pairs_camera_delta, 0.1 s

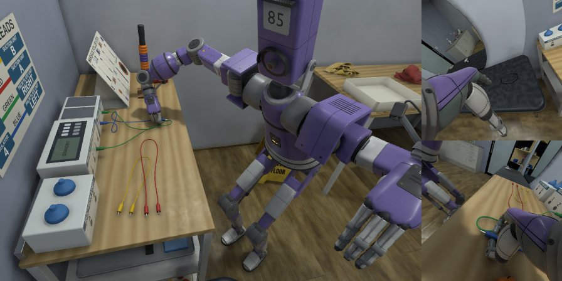R -252 -98 1239, 16 73 67, 19 64 -74, 5, tips 18 35 106, 17 67 106, 6 43 74, -10 40 66. L 252 145 407, -8 76 64, 78 -35 52, 96, tips 15 12 123, 21 -106 124, 4 -106 125, -13 -107 122. Base. Camera 1517, 8 -76 -64

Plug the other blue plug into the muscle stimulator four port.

R: position x=+2 y=+2 z=+3 rotation rx=+0.4 ry=-0.1 rz=-0.2 grip=+1 thumb thumb_x=+0 thumb_y=-2 thumb_z=-1 index index_x=+0 index_y=-1 index_z=+1 middle middle_x=+0 middle_y=+1 middle_z=-1 ring ring_x=+0 ring_y=+0 ring_z=+0 | L: position x=+0 y=+0 z=+0 | base forward=+0 left=+0 turn_left=+0.0
